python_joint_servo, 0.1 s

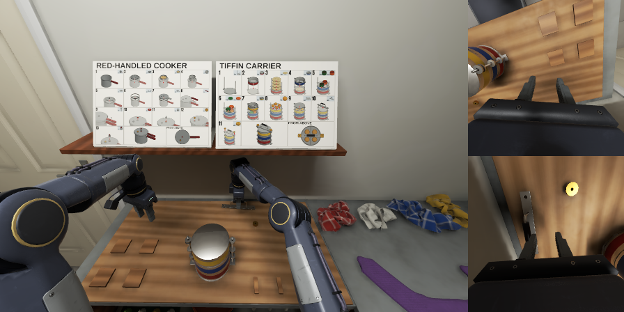R joints -13 77 20 27 -39 86 -62, 664 -22 89, 0 0 -100, -100 5 0, 37. L joints -12 23 -25 84 -11 72 -30, 484 326 213, 0 0 -100, 37 93 0, 42. Torso joints 505. Base. Head 0 31. Camera 64 1 723, 86 0 -51, 0 -100 0
right.servo_j([-0.235, 1.343, 0.358, 0.466, -0.680, 1.507, -1.081])
right.gripper.move(0.037)
left.servo_j([-0.204, 0.399, -0.438, 1.466, -0.186, 1.248, -0.524])
left.gripper.move(0.042)
torso.move(0.505)
base.move(0.000, 0.000, 0.000)
head.move(0.001, 0.537)

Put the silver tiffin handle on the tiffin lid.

right.servo_j([-0.233, 1.340, 0.358, 0.471, -0.680, 1.503, -1.078])
left.servo_j([-0.201, 0.405, -0.444, 1.463, -0.181, 1.244, -0.502])
head.move(-0.002, 0.540)
